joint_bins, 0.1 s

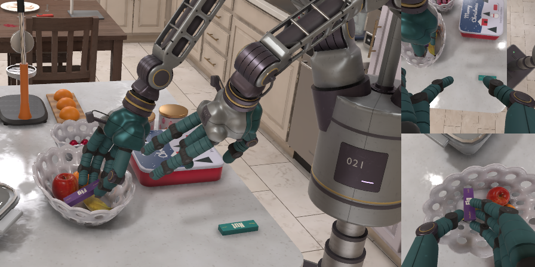R joints 4 43 -37 100 10 9 94, 713 -625 104, 31 -27 -91, -66 -75 0, 28, tips 0 -25 232, 37 16 232, 0 31 236, -37 16 232. L joints -38 66 -19 61 28 72 -23, 663 -329 250, -30 -34 -89, -75 66 0, 85, tips 0 58 232, 37 -164 207, 0 -55 235, -37 -165 206. Torso joints 258. Camera 2016 159 994, -84 -32 -43, -40 91 10

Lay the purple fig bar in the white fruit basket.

129 128 129 129 128 126 127 17 128 128 128 128 128 128 128 128 128 128 128 128 128 128 128 128 128 128 128 108 128 128 128 128 128 128 128 128 128 128 128 128 128
